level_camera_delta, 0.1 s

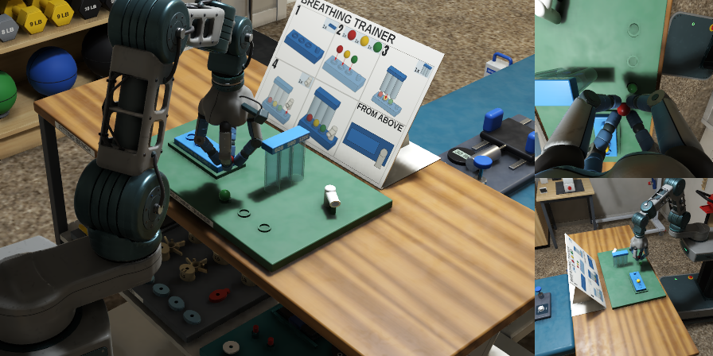R -55 927 1454, 0 100 0, -100 0 7, 19, tips 0 -19 157, 19 0 157, 0 19 157, -19 0 157. Camera 1035, 1 56 83, 100 -2 0

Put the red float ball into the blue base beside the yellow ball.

R473493556500500500485t500505498i493500497m500493497r507500498
